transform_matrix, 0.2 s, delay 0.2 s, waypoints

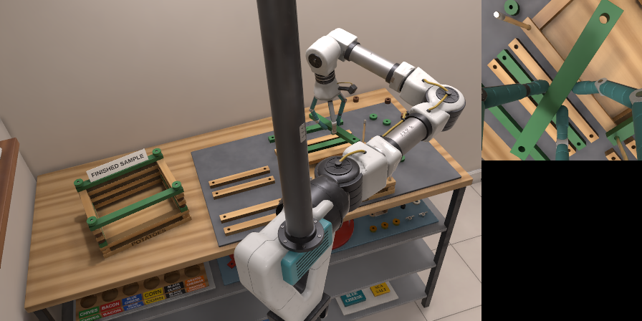R 318 -588 175, -5 -13 -99, 20 97 -14, 30, tips 0 -24 199, 17 11 199, -16 10 199. Base. Camera -364 437 1144, 56 -50 -66, -73 -68 -11
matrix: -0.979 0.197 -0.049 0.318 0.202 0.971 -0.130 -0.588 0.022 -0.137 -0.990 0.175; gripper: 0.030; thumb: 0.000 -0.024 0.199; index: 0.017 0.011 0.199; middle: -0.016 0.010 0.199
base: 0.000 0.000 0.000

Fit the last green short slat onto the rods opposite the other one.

matrix: -0.932 0.356 -0.065 0.251 0.362 0.921 -0.144 -0.608 0.009 -0.157 -0.987 0.193; gripper: 0.015; thumb: 0.000 -0.022 0.199; index: 0.017 0.009 0.199; middle: -0.015 0.008 0.198
